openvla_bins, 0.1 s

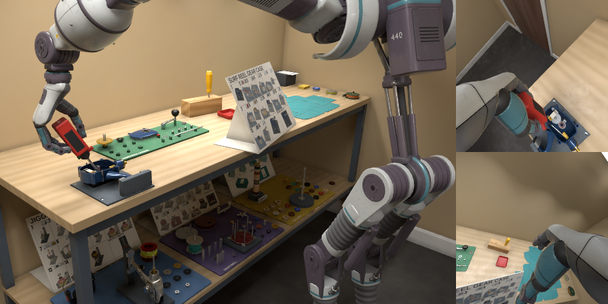R 164 -631 1653, -3 93 37, -43 -35 83, 119, tips 21 -14 152, 30 130 154, 6 130 155. L -431 -35 1183, 40 70 58, 69 -65 32, 36, tips 21 -29 153, 29 -84 154, 6 -86 154. Base. Camera 584, 3 -93 -37

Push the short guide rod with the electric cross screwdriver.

128 128 128 128 128 128 255 128 128 128 128 128 128 128 128 128 128 128 128 128 128 128 45 128 128 128 128 128 128 128 128 128 128 128 128
